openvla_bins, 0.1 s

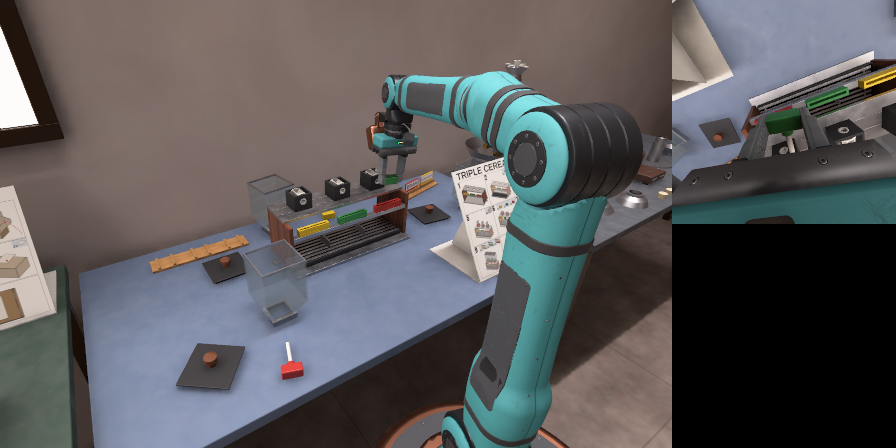R 147 -124 1075, -7 88 47, -91 14 -39, 43. Base. Camera 668, -1 -86 -50

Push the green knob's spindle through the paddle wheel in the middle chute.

114 139 125 127 127 127 76 128 128 128
